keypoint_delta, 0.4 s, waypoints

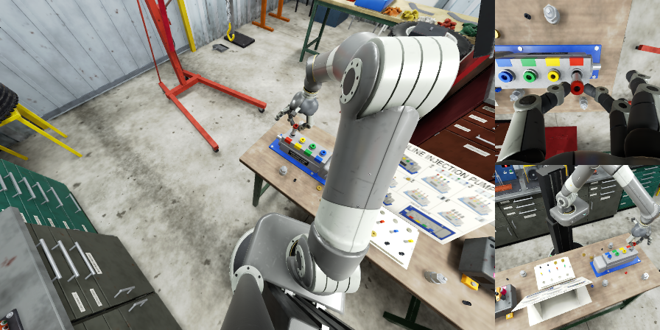R 240 609 567, -2 100 2, -71 -3 70, 21, tips 0 -24 175, 30 95 177, 0 21 177, -30 94 176. Base. Camera 819, 0 87 49, 100 0 0

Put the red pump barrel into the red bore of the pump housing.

R500504501489499511510500490t500510497i500500500m500485495r500500500 B500500500
